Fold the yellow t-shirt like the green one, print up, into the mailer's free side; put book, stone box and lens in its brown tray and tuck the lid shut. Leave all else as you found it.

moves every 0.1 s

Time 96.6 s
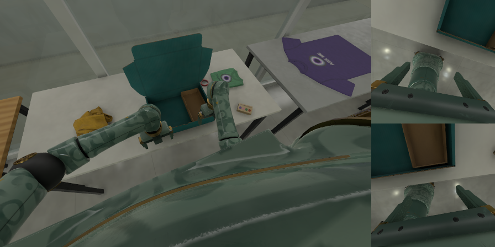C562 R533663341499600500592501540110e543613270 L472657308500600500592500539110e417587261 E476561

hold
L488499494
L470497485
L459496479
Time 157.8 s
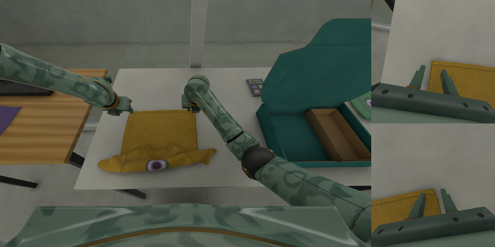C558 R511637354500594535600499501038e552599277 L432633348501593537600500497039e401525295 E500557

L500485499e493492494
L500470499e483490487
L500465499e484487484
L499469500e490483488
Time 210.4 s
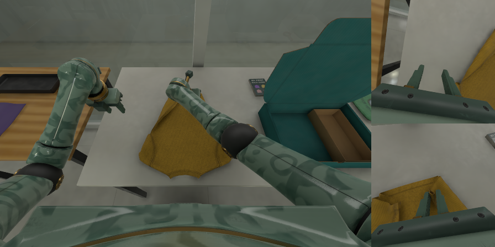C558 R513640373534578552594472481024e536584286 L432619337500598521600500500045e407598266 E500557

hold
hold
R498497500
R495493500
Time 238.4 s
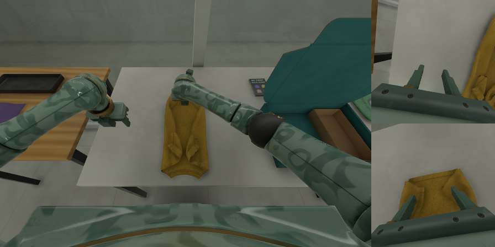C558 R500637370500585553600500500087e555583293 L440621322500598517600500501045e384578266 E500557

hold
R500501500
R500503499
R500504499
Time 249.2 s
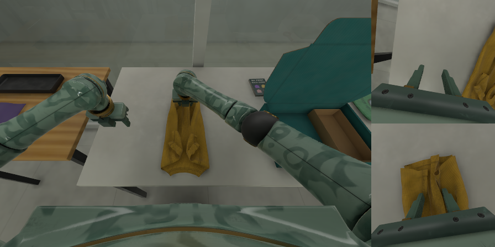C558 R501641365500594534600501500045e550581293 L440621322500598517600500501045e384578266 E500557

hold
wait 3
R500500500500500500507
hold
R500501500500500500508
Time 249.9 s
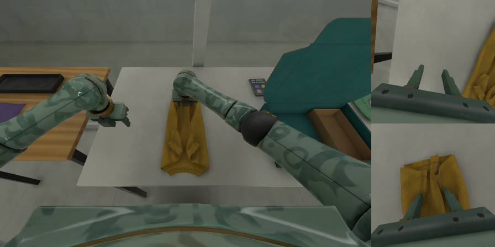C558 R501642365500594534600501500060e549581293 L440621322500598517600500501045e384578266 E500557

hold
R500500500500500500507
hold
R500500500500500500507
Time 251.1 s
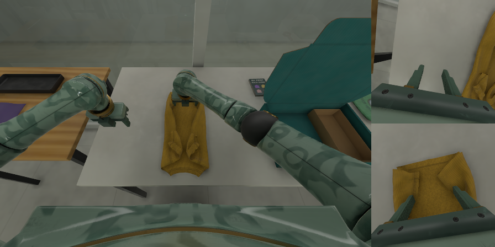C558 R501642366500594534600500500103e549581293 L440621322500598517600500501045e384578266 E500557

hold
R500500500
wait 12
R500481499
R501465497500499500496 L501500499500501500500
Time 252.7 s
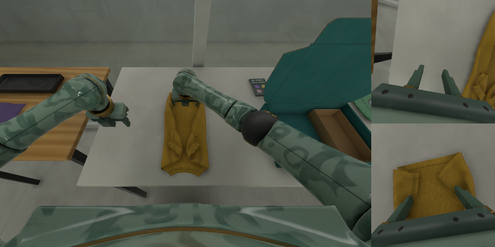C558 R501638365500594534600500500103e550581293 L440621322500598517600500501045e384578266 E500557

R507471487499493499500 L507500495500507500500
R513485474498486499494 L513501491500514500500
R516492468497483499500 L515501490500517500500
R517494467497483498496 L515501489500517500500
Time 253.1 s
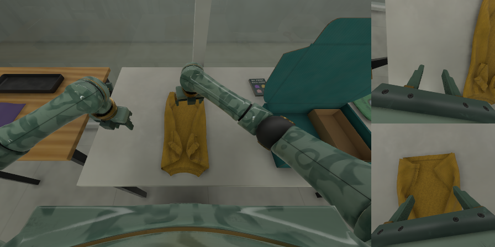C558 R505630356495595531599499517096e562585291 L444621319503598517599500483045e385579266 E500557

R516494467497483498500e533508491 L515502489500517500500
R516494467496483499496 L515502489500517500500
R516494466496482499500 L516502489500517500500
R516494466496482498496 L516502489500517500500
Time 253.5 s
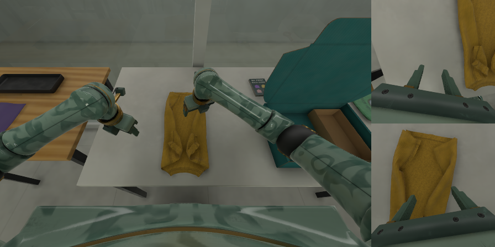C558 R513627342489596526591499542088e577589287 L451622314507598516591500458045e387581266 E500557

R516494466496483498500 L515501489499517500500
R516494467497483498496 L514501489499517500500
R517494467497483499500 L515502490500517500500e507508500
R515495466496483499497 L516502489500517500503
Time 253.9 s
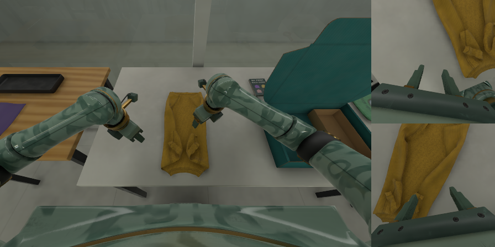C558 R520625328486597519577499564080e589589282 L457623309511599513576500435045e389583266 E500557

R508499468498483498500 L516504486500517500500
R501504470500482498497 L517506484501516500500
R497507471500483498500 L518507483502516500500
R497507471500483499497 L519507483502517500505
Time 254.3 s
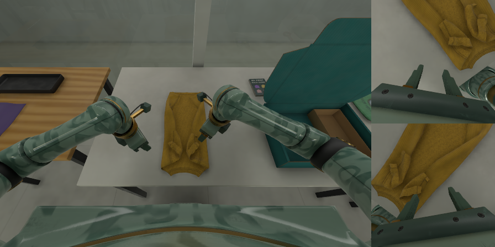C558 R521626314484598514558498582074e595589278 L465626303514598512557502418048e393587266 E500557

R498507471500483499500 L518508483501517501500
R497508470501483498497e503509489 L518508483501516501503
R496507471501484499500e502509489 L518507483501516500500
R497507471500484499497e503507489 L518507484501517500503
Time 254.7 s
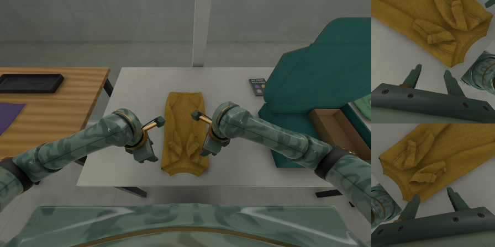C558 R520629303483598512537495593068e596593273 L472629296515598510538504407056e397592266 E500557

R498507472501483499500 L518507483501517501500
R497507472501483499497 L518507483501516501503
R497507471501484498500 L518507483501516500500e514512497
R497507473501485498500 L516507485502515500500
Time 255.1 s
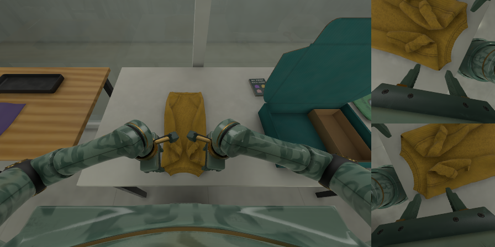C558 R519632289482598509510493599062e597595269 L481632288517598507509506401062e403596266 E500557

R498504484500491499500 L510504490501509500500
R500500495 L504500497500503500500
hold
R500500500 L499500500
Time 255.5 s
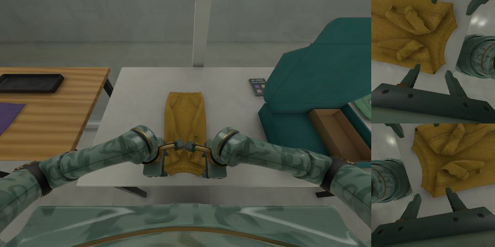C558 R518633285483598507501493600062e597596268 L484633286517598507501507400062e405598265 E500557

R500501500 L499501499
R500506500 L500505499
R500511500500499500500 L500511499
R499512500 L500513499
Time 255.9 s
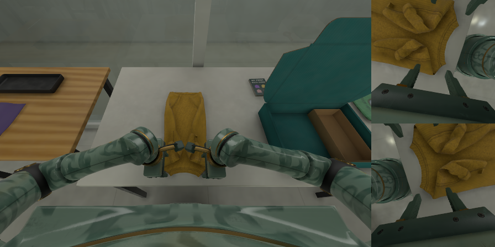C558 R518636285483598507501493600062e597597266 L484636285517598507501507400062e405598264 E500557

R499511500 L499512499
R500507500 L499507500
L500502500
R500500500
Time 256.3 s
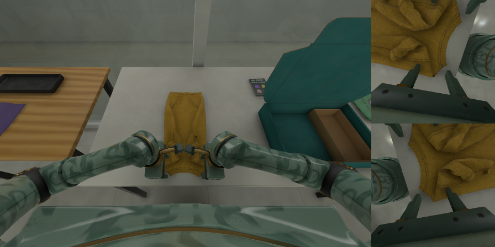C558 R518639285483598507501493600062e598598265 L483639285517598507501507400062e405599262 E500557

hold
hold
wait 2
R499499500
hold
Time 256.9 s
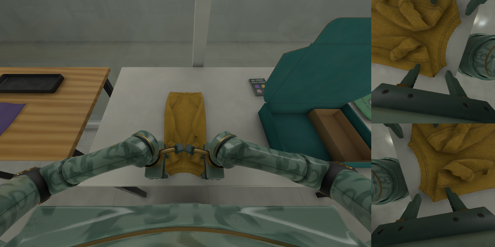C558 R518639285483598507501493600062e597598265 L484639285517598507501507400062e405599262 E500557

R500499500
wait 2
R500501500 L500501500
R500503500 L500503500
R500504499 L500503500
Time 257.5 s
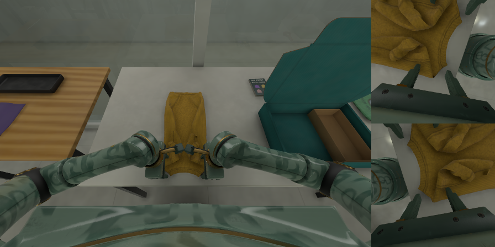C558 R518640285483598507501493600062e597598265 L484640285517598507501507400062e405599262 E500557

R501504499 L500503500
R501504500 L500504499
R500503500500501500500 L500504499
R500503499 L500504500
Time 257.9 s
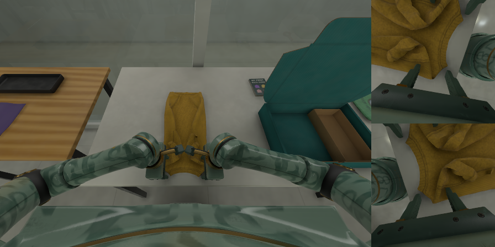C558 R518641285483598507501493600062e597598264 L484641285517598507501507400062e405600261 E500557

R500504499 L500504500
R500500500 L500500500
R500499500
hold
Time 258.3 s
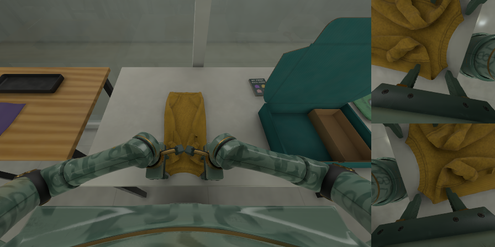C558 R518642285483598507502493600062e597598264 L484642286517598507501507400062e405600261 E500557

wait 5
R500501500
R500502500 L500501500
hold
R500502500
R500502500500500500493 L500502500500500500493
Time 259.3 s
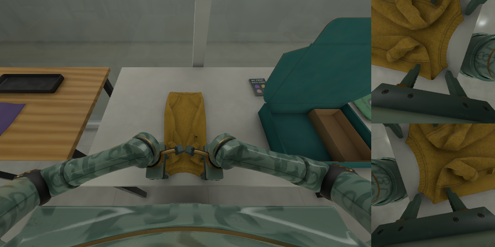C558 R518642285483598507502493600062e597598264 L484642286518598507501507400062e405600261 E500557

hold
R500501502500500500493 L500501502501500500492
R500501503 L500501503
R500501503501500500492 L500501503500500500494
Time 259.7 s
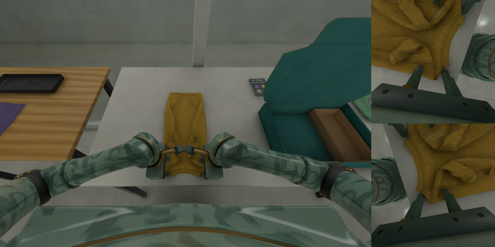C558 R518642286483598507501493600040e597598264 L484642286518598507501507400041e405600261 E500557

R500501503 L500501503
R500501503500500500494 L500501503500500500492
L500501503
R500501503500500500494 L500501503500500500494
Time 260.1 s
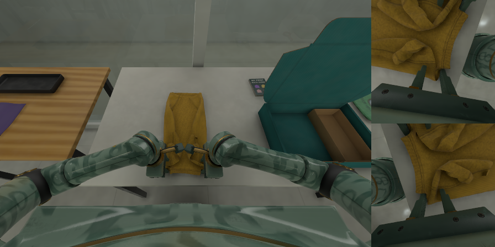C558 R518642287483598507501493600034e597598264 L484642287518598507501507400033e405600261 E500557

R500501503 L500501503
R500501503500500500492 L500501503499500500493
R500501503 L500501503
R500501503499500500493 L500501503500500500492
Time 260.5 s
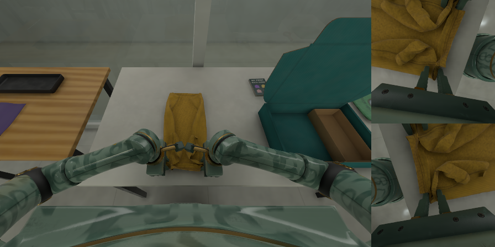C558 R518642288483598507501493600014e597598265 L484642289518598507501507400013e405600262 E500557

R500501503 L500501503
R500502502500500500495 L500502503500500500495
R500502503 L500501503
R501501503 L500501503
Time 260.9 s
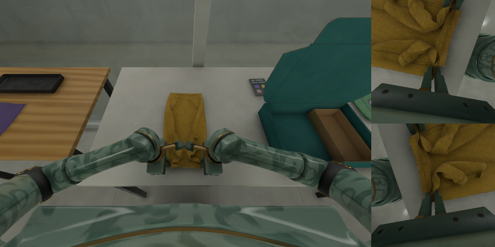C558 R518642289482598507501493600009e597598266 L484642290518598507501507400008e406599263 E500557

R501501503 L500502503
R500502503 L499501503
hold
R500501501 L500502502
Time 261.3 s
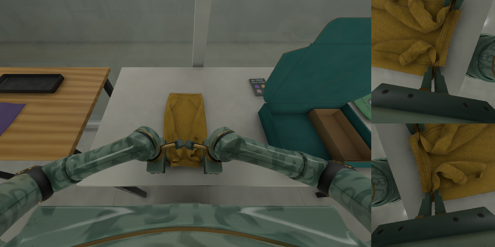C558 R518642290482598507501493600009e597598266 L484642290518598507501507400008e406599263 E500557

R501501501 L500501501
hold
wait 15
R500500500 L500500501
R500494501499500500500 L500494501499500500500
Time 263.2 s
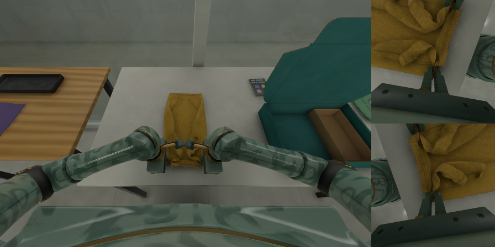C558 R518642290482598507501493600009e597598266 L484641290518598507501507400007e406599263 E500557

R500488501497500501500 L500488501497500500500
R501484501497500501500 L500485502497501500495
R501484501497500500495 L500485501497501499500
R500484501497500500500 L500484500497500499500
